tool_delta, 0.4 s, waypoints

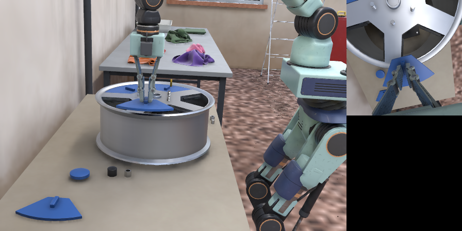R -64 326 1115, 0 100 1, 100 0 -1, 11. Base. Camera 567, 2 33 94, 100 -5 0

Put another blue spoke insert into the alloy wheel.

R590442499501500589489
